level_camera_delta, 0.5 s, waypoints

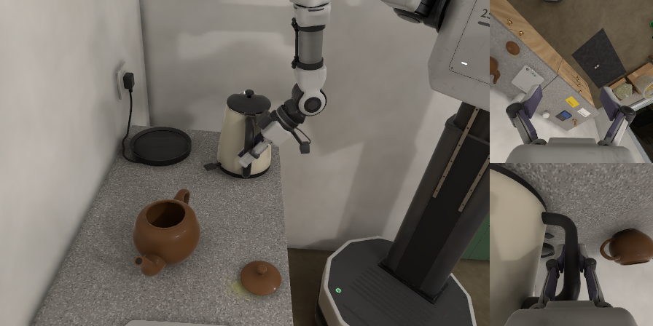R 42 566 783, -62 79 -5, 2 -5 -100, 22. L 351 210 229, 0 100 0, 69 0 -73, 96. Camera 1477, 4 60 80, 100 -7 0

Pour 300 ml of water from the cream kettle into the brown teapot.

R499484500500500500479 L499500500500500500500
